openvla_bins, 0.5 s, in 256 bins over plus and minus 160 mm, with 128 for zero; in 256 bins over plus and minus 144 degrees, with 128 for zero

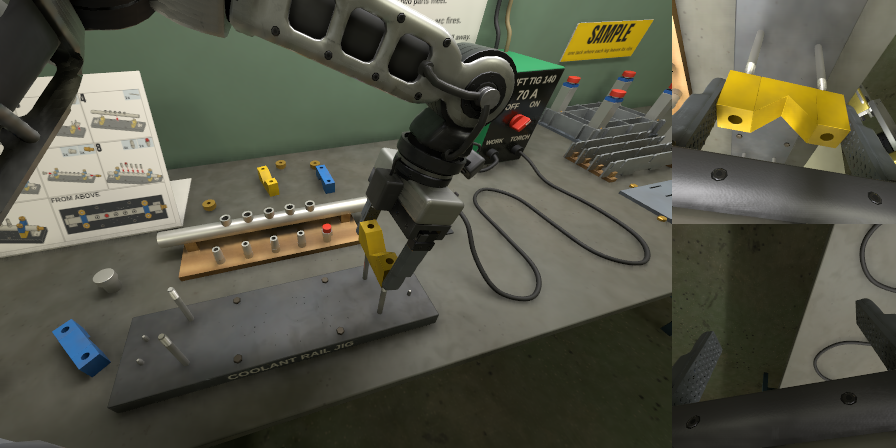R 400 37 233, 7 69 72, -66 -51 55, 110. L 56 36 366, -28 76 58, 27 65 -71, 88. Base. Head 14 42. Camera 401, 0 -74 -68

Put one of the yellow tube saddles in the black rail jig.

128 128 128 128 128 128 255 129 134 134 128 128 128 180 128 128 128 128 128
